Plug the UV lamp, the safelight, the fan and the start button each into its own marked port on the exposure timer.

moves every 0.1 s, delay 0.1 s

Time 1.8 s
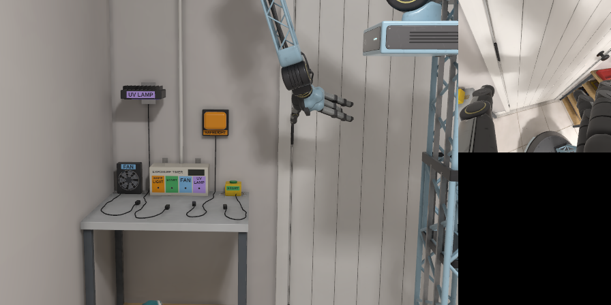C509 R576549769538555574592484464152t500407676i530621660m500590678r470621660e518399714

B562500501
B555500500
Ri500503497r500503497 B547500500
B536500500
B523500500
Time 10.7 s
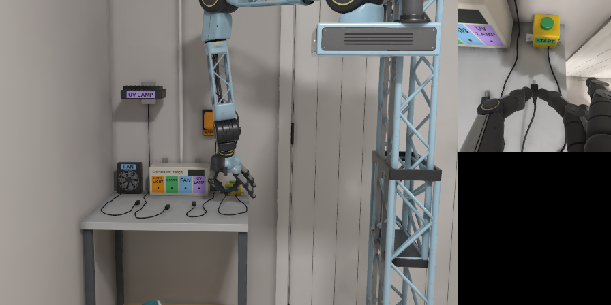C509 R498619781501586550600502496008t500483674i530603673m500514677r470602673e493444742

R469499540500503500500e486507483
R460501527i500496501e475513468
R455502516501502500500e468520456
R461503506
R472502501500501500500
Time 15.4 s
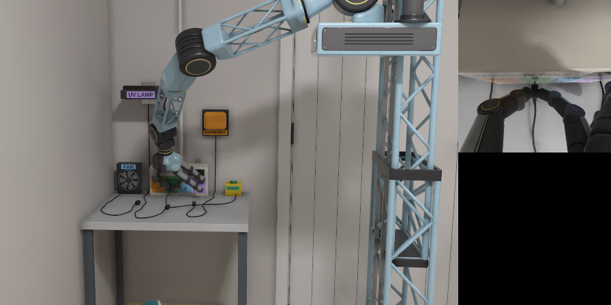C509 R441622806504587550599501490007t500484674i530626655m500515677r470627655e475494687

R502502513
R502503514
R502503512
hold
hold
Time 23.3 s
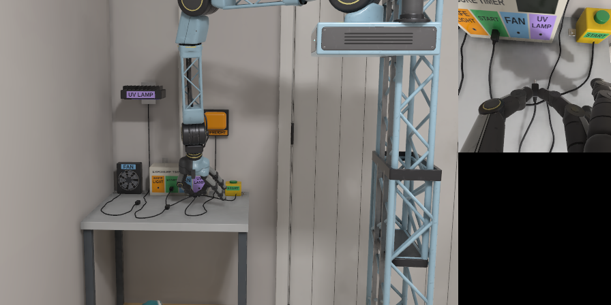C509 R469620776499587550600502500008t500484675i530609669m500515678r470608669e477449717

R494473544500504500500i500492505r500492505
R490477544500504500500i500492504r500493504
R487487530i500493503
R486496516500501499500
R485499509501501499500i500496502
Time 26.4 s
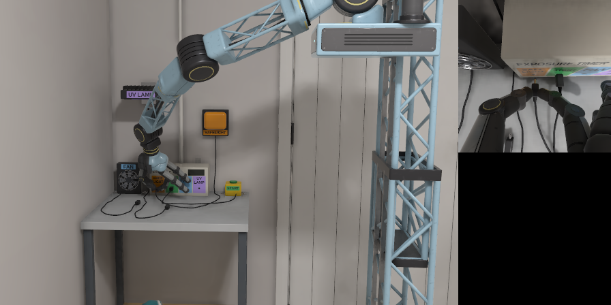C509 R428622803504587549599502490008t500484675i530624657m500515678r470625656e476498687

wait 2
R500500501
R499500502501498500500
R499501504501497500500
R499501504500497500500
R500500505
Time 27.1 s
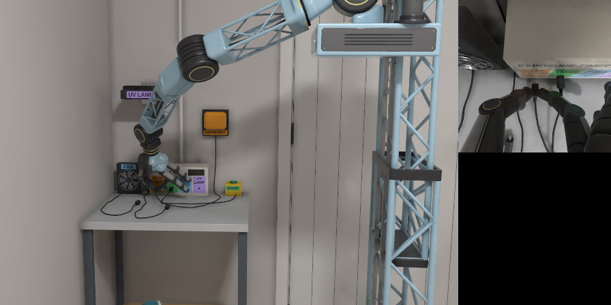C509 R427622804503586550600502492008t500484675i530626655m500515678r470626656e476498687

R500500505
R500500505
R500500505500501500500
R501500505500502500500
R501501506500503500500e504502509
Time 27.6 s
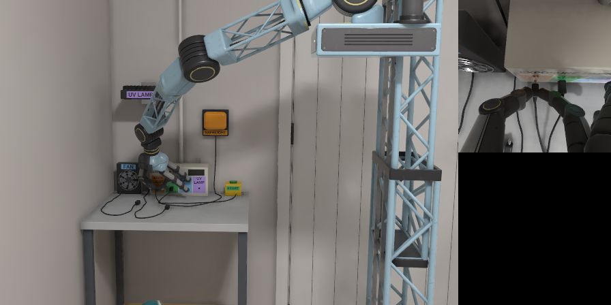C509 R427622806502587550600502493007t500485675i530626655m500515678r470626656e477498690

R501502508e504500512
R501502508501502500500e503500511
R501502508e503500511
R501502508500501500500
R502502510
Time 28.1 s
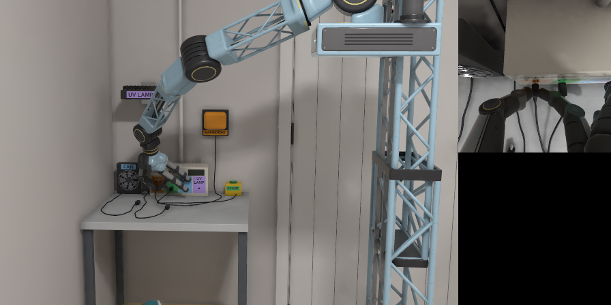C509 R427622808504586550599502489007t500485675i530626655m500516678r470626656e478498694

R502503511
R502503511
R502503512
hold
hold
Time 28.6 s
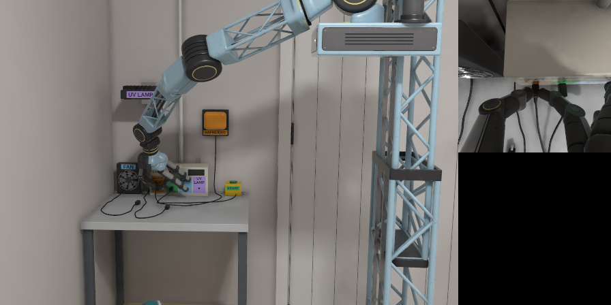C509 R427622808504587549599501489007t500486674i530626655m500516677r470626656e479498696

R502502505
R502500499
R502500498
R501500498
hold
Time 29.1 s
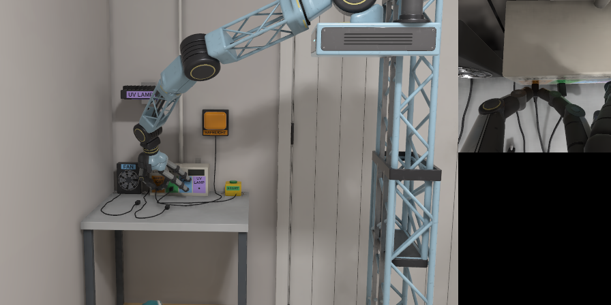C509 R427622808504587550599502489007t500485675i530626655m500516678r470626656e478497694

R501500498500500500500
R500500498
hold
hold
Rt500523489m500463480
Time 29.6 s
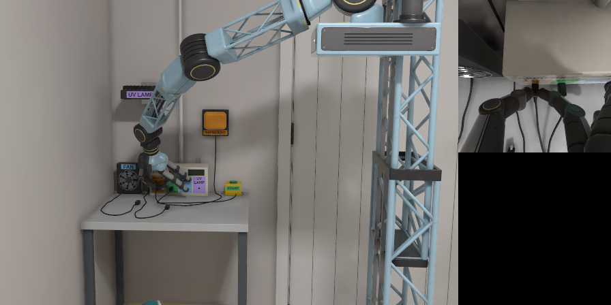C509 R427622808504586550599502489007t500485675i530626655m500516678r470626656e478497694

R500500498t500508497m500486495
Rt500499500m500499500
R501500499m500500499
Rt500499499m500500499
Rm500500499
Rt500498500m500502500
R500500499t500494500m500504500
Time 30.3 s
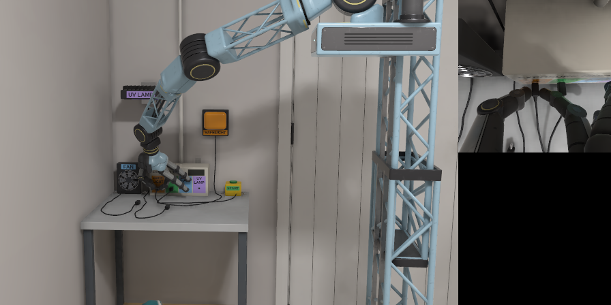C509 R427622807504587550599502489013t500482675i530626655m500519678r470626656e477497693

Rt500492501i500499501m500504500r500499501
Rt500494501
R500499500t500497501m500501500
R500496498
R500491494
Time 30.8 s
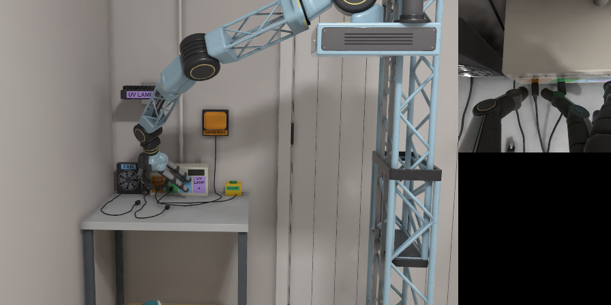C509 R427622807504587550599502489024t500475676i530625656m500523678r470625656e477497693

R502486486
R504482477
R506482466
R510485458499501500500
R513490453498501499500
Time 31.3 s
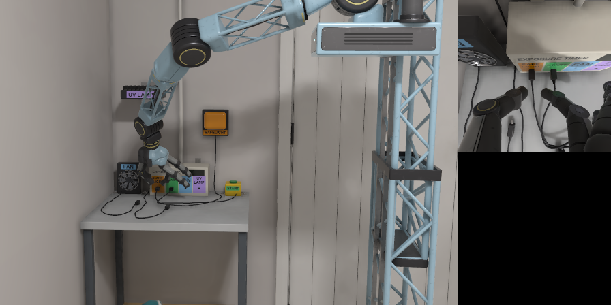C509 R430615795503587550599502489024t500475676i530625656m500523678r470625657e471486682

R513495452498501499500
R514500452498501499500
R514504452498501500500
R514506454498501500500
R514509457498501499500
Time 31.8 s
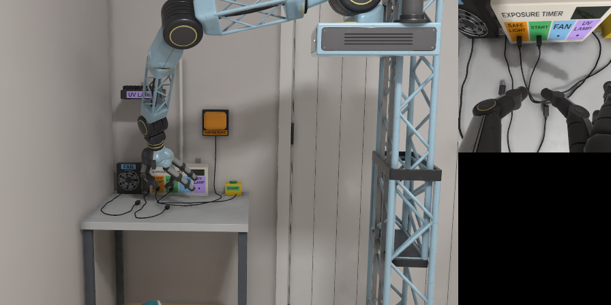C509 R438614768503588547599503488024t500475676i530625656m500523678r470625657e466471660

R513510463498501499500
R511509470
R507507480
R504505488499500500500
R502503494
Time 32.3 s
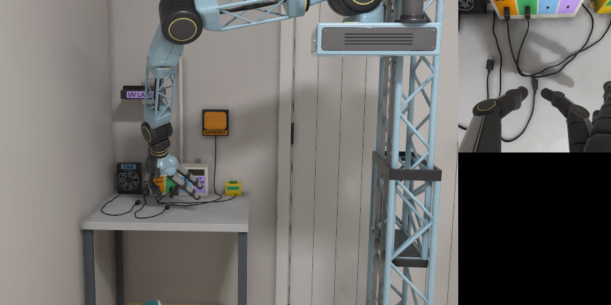C509 R442618754504589545599502487024t500475676i530625656m500523678r470625657e466470652

R501501498
hold
hold
hold
R500502504
R502505507
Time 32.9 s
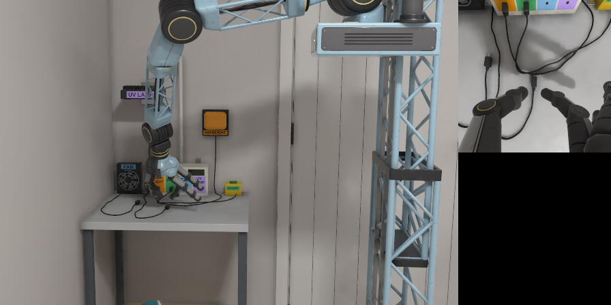C509 R443619754504589545599502487024t500475676i530625656m500523678r470625657e466470652

R503512510
R503517511
R502519508
R501517504
R500513501
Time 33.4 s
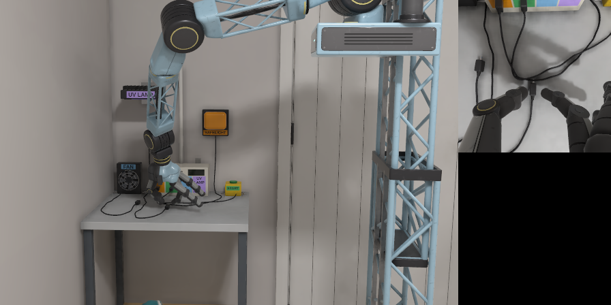C509 R444626758504589545599502487024t500475676i530625656m500523678r470625657e467476656

R501509500
R500504500
R501502500
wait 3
R501500500t500504500m500497500
R501498500t500505500m500495500
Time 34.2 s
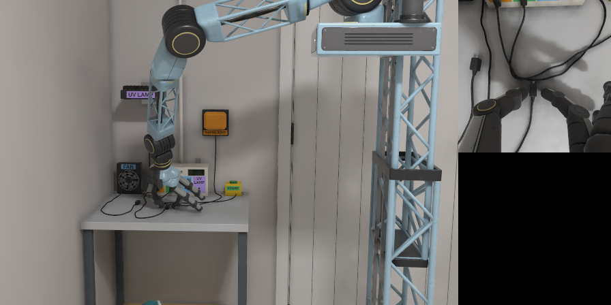C509 R444629758504589545599502487024t500475676i530625656m500523678r470625657e468479657

R500498500t500505500m500495500
Rt500505500m500495500
Rt500505500m500495500
R500501500t500505500m500495500
R501503500t500505498i500499501m500491497r500499501
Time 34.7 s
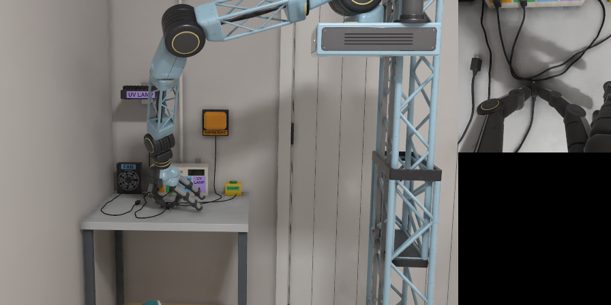C509 R444628758504589545599502487012t500481676i530625656m500517678r470625657e468479657

R501504500t500517492i500497503m500474487r500494505
Rt500528485i500494505m500459475r500493506
R501502499t500531482i500493506m500456471r500493506
R501499496t500531483i500492506m500455471r500492506
R501495492t500530484i500492506r500492506
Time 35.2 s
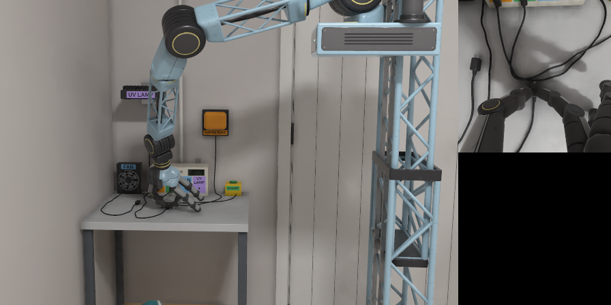C509 R443629758504589545599502487008t500483675i530620661m500514677r470619662e468479657

R501486488i500492506r500492506
R502478489i500492505r500492505
R508471503i500492505r500492505
R516470521500499499500i500492505r500493504
R522477536500498500500i500492505r500493504
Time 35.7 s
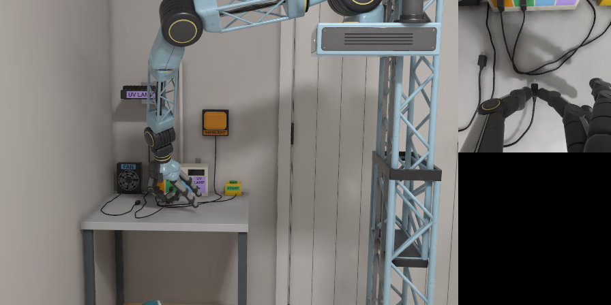C509 R445621754504589545599502487008t500484675i530608669m500515677r470606671e466469654

R525486542500498500500i500492504r500494503
R526494543500498500500i500492504
R525499540499498500500i500494503r500496501
R526503539499498500500
R525507540500498500500r500496501
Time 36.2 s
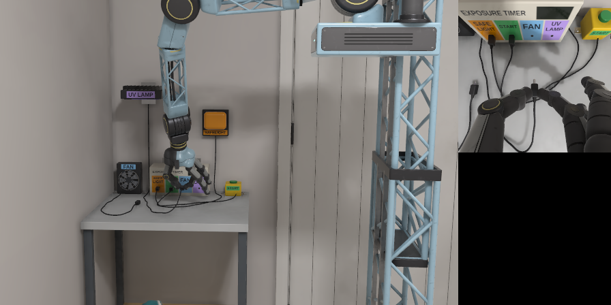C509 R459614777502589545600502492008t500484675i530596676m500515677r470597675e468452692

R523510539500498500500
R519512536
R514512533
R510511527
R505508520
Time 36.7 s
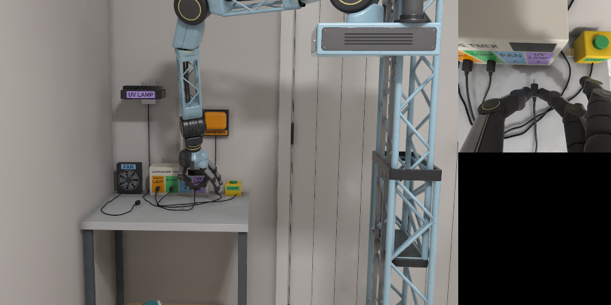C509 R469620796502589545600501494008t500484675i530595676m500515677r470594676e475456714

R501505514
R501502508
R500501503
R500500501500499501500
hold
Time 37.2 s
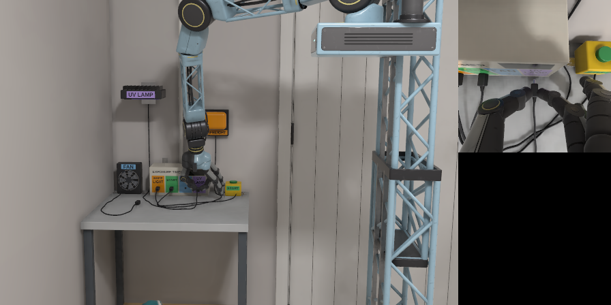C509 R470622801501589545600501494008t500484675i530595676m500515677r470594676e477458717

R501499500500500500500
R500500499
hold
hold
Ri500512493r500510495
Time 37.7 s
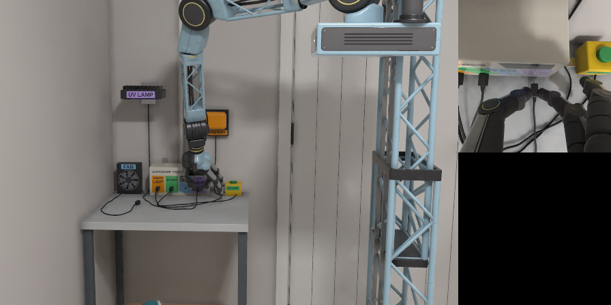C509 R470622801501589545600502494008t500484675i530595676m500515677r470594676e477458718

Ri500519489r500519490
Ri500518489r500518489
Ri500518488r500518488
Ri500514490r500513490
Ri500511491
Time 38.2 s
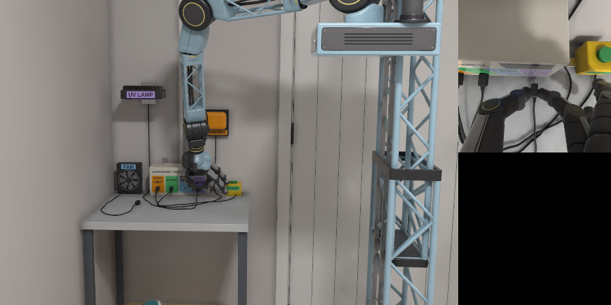C509 R470622801501589545600502494008t500484675i530618662m500515677r470617663e477458718

Rr500507495
hold
hold
R500501501500501500500
R501502502500502500500
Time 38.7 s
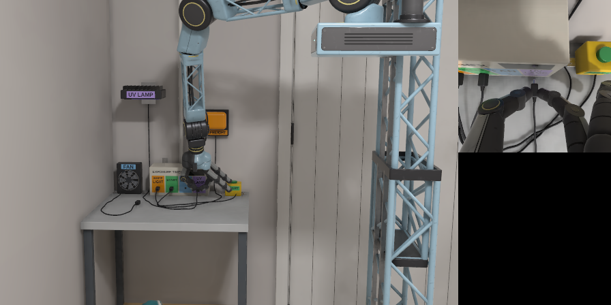C509 R470622801501589545600502494008t500484675i530623659m500515677r470626656e477458718

R501502504501503500500
R501501505
R500500505
R500499506
R500500506
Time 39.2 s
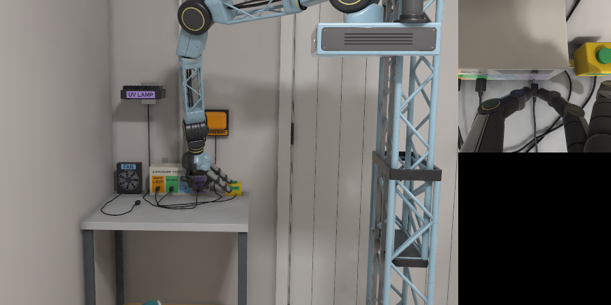C509 R470623804502589545600502491008t500484675i530623659m500515677r470626656e476461715

R500501506
R501501507
R501501509
R501502511
R500502512
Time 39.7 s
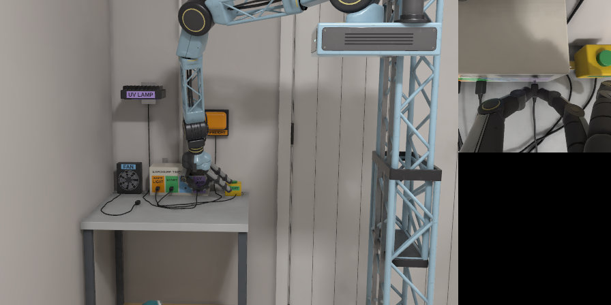C509 R470623805502589545600502491007t500484675i530623659m500515677r470626656e477462715

R500502513
R501502514
R500503512
hold
hold
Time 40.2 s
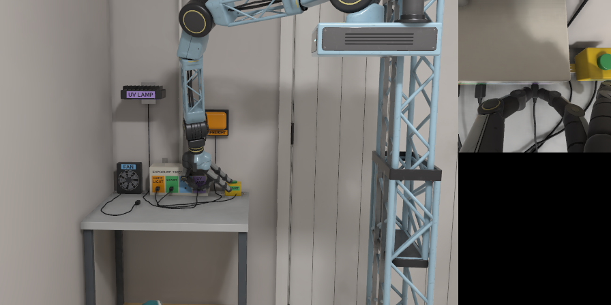C509 R470623806502589545600502491007t500485674i530623659m500515677r470626656e477463716

R500502505
R500500499
R500500498
R500500499500500500500
R501500499
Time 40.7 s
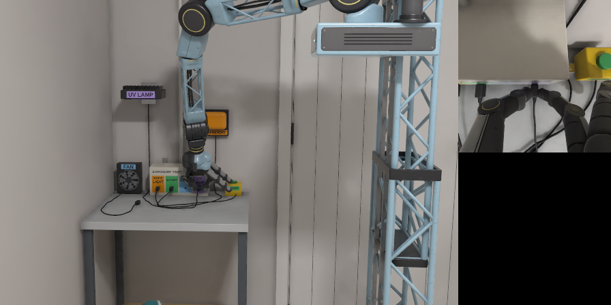C509 R470623806502589545600502491007t500484675i530623659m500515677r470626656e477462716

R500501499
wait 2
Rt500523489m500464480
Rt500508497i500501499m500487495
R500500499t500499500i500501500m500499500
Rm500501500
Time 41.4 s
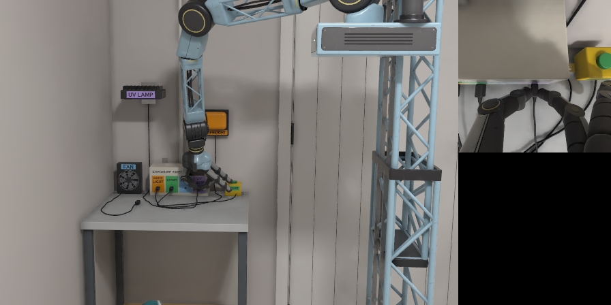C509 R470623806503589545600502491008t500484675i530623659m500515677r470626656e477462715

Rt500499500i500501499
Ri500500501
Rt500498499i500498502m500501499
Rt500494500i500501500m500504500
Rt500493500m500505500r500499501
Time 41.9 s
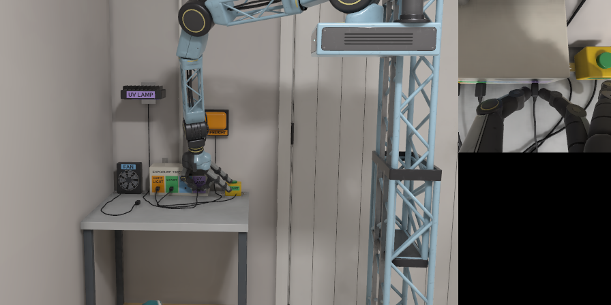C509 R470623806503589545600502491013t500481675i530623659m500518678r470626656e477462715

Rt500495501i500503497
R500499500t500498501
R500496498
R498491495
R491486488
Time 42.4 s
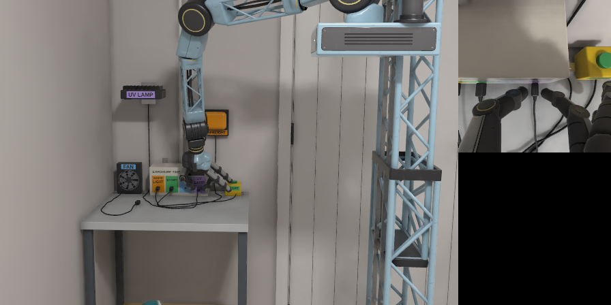C509 R470622805502589545600502491024t500475676i530624657m500523678r470625657e477461715

R483483482
R472483476500501500500
R465486472
R459491471501502499500
R458495472501502499500
